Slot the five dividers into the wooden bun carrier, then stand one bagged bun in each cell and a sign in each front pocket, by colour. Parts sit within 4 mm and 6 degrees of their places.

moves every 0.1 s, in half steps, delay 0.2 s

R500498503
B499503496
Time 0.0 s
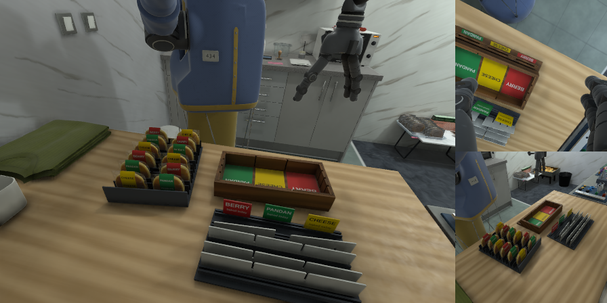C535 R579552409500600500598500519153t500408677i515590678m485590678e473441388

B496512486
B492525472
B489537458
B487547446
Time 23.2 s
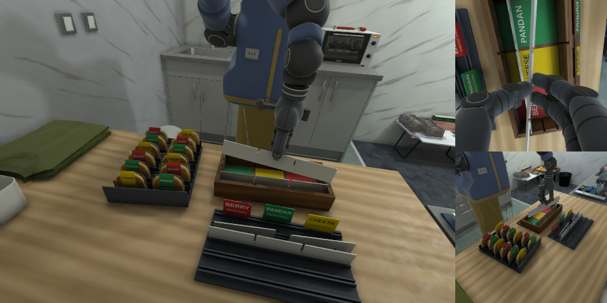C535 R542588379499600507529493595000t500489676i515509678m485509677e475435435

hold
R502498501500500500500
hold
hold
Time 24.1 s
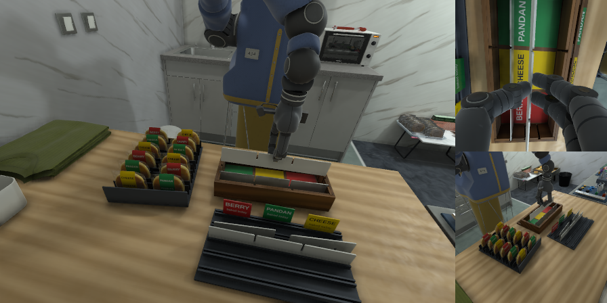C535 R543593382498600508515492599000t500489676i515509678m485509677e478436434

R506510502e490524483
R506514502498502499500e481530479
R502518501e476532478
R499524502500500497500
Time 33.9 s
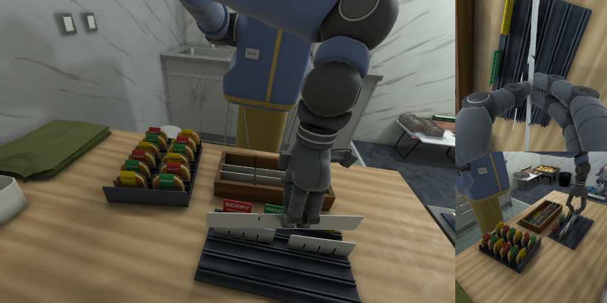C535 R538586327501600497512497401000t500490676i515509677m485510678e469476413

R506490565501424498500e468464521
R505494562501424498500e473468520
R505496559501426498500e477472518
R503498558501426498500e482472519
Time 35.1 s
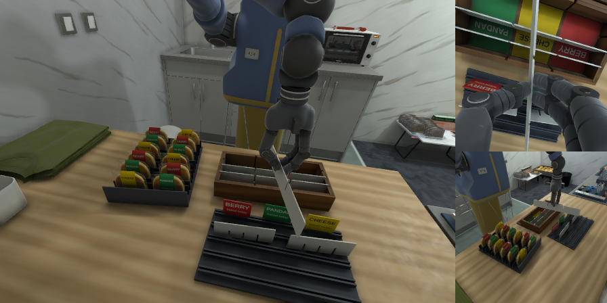C535 R540584361505600502599494512000t500490676i515509677m485510678e457454426

R505498559503424500500e516466519
R505498562503424500500e519462521
R507500563503426500500e521464519
R506504565503426500500e522468518
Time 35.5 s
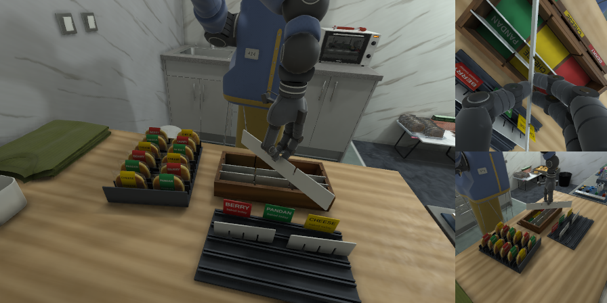C535 R541584373503600506578494562000t500490676i515509677m485510678e460447430

R505512569503426500500e524470514
R505522562502432501500e524482507
R505532545502446501500e525496496
R506530526502464501500
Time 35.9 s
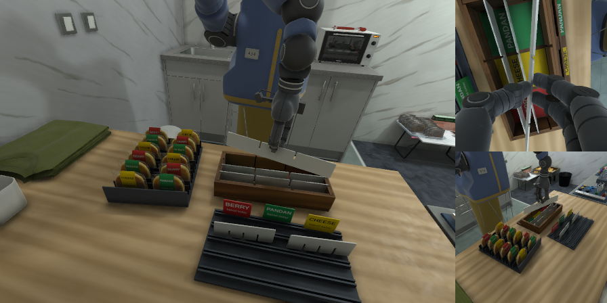C535 R541586387500600508536493593000t500490676i515509677m485510678e464439434

R503514510
R500502503500496500500
hold
hold
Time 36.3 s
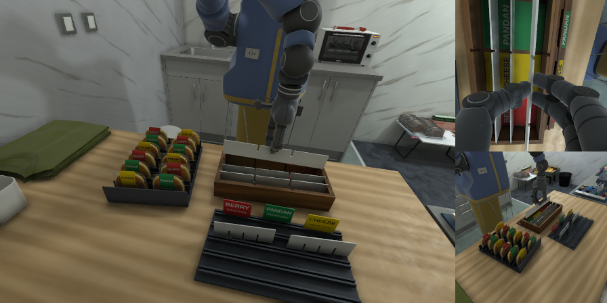C535 R542591391497600508515493599000t500490676i515509677m485510678e469438434

R503502500502502497500
R503510500
R500514500
R502512501
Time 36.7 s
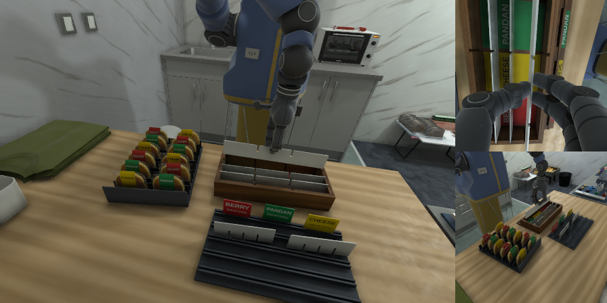C535 R542593392499600509515491599000t500490676i515509677m485510678e467440433

R506508502
R508508503
R506514502500500497500
R502520501
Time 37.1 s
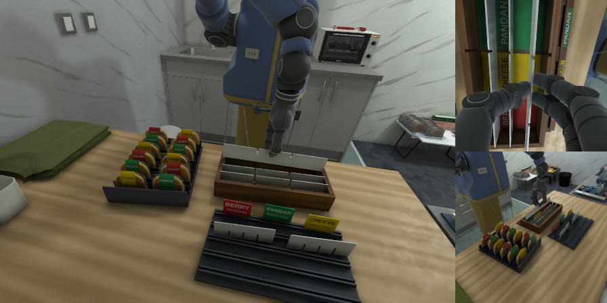C535 R542595392499600509515492599000t500490676i515509677m485509678e467442432

R499524502500500497500
R499528502500500497500
R499532502499500494500e490526486
R499536502e493526485
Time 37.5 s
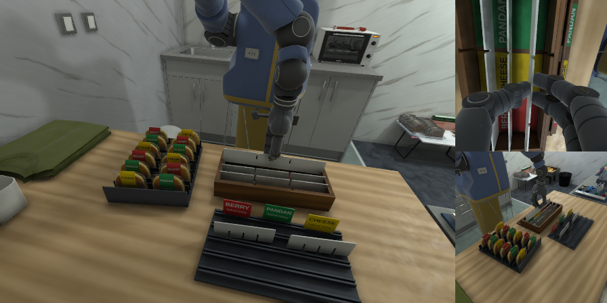C535 R542600392501600509515491599000t500490676i515509677m485510678e466444430

R500530503e498524486
R502520501
R503510502
R503504502
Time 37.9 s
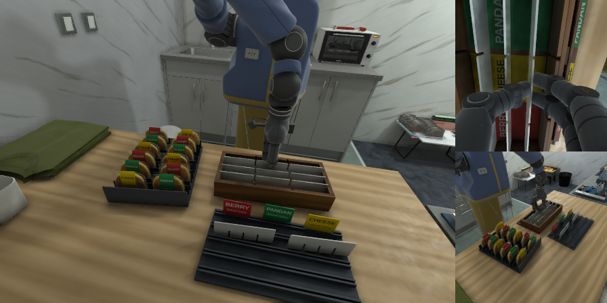C535 R541607392503600508514491599000t500490676i515509677m485509678e464450427

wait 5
R503500502
hold
hold
Rt500514493i500489495m500488494
Rt500505498i500496499m500496499
Rt500499500i500501500m500501500
Rt500498500i500502500m500502500
Rt500497500i500503500m500503500
Rt500496500i500504500m500504500
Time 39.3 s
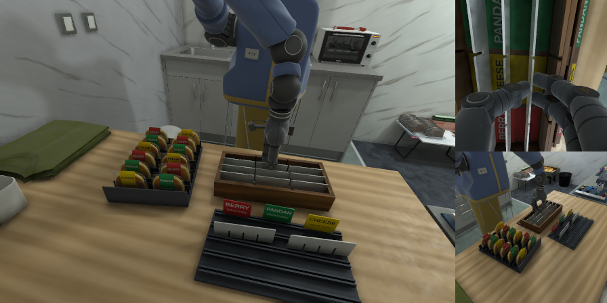C535 R542608392503600508514491599000t500488676i515510678m485511678e465450427

Rt500495500i500505500m500505500
Rt500496500
hold
hold
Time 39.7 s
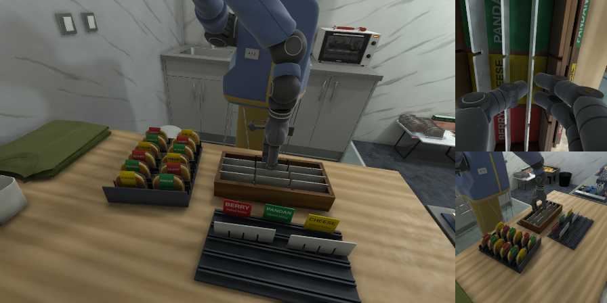C535 R542608392503600508514491599010t500483676i515515677m485515678e465451426

R502494501m500501500
R502474501
R501454498
R498448489
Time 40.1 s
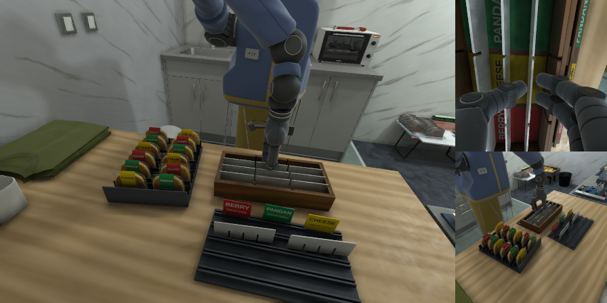C535 R542608392503600508514491599012t500482676i515516677m485517678e464450427

R492456473
R483470444e505492503
R474482416e511502495
R466492395499498502500
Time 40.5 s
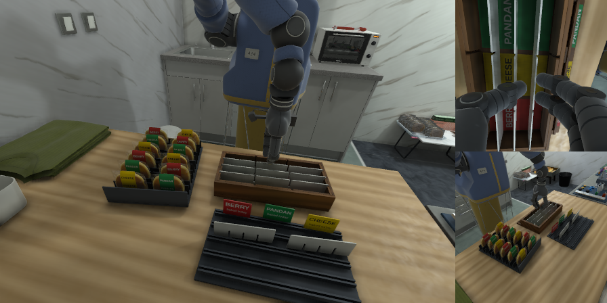C535 R540598388503600508514492599012t500482676i515516677m485517678e463445430

R463498389
R462500388e497548469
R459498388498500503500e497556466
R459500388e499564463
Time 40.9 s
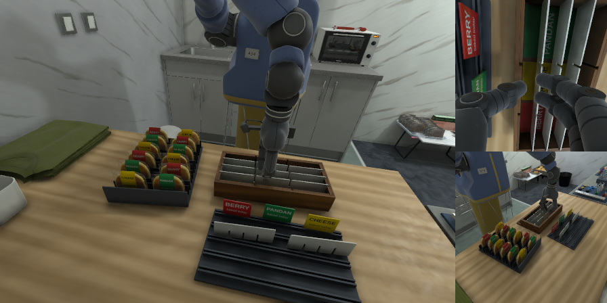C535 R532597363503600509513491599012t500482676i515516677m485517678e465450427

R462500388496498502500e503570461
R464508394e509572460
R469514405e518570461
R478522433498500503500e514568466
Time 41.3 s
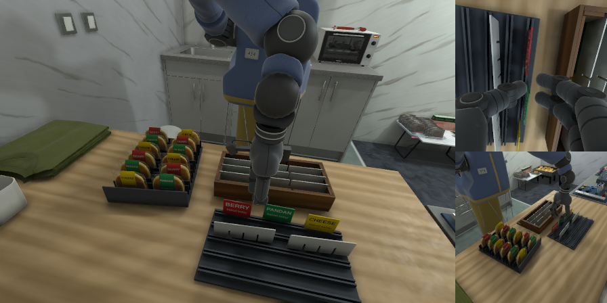C535 R522597340502600508513492599012t500482676i515516677m485517678e465463419

R487524459
R496516485
R501504498
R503498502
